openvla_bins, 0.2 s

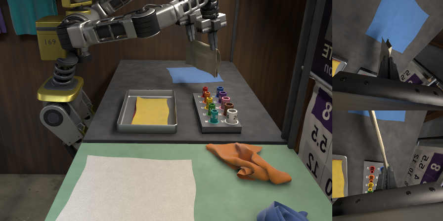R 192 -258 1262, 17 85 49, 89 -35 30, 2. L 113 -328 1411, 17 85 50, 89 -36 30, 2. Base. Camera 507, 1 -91 -42

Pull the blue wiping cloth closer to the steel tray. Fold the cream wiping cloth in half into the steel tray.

140 128 126 128 123 124 5 138 129 126 127 123 125 6 128 128 128
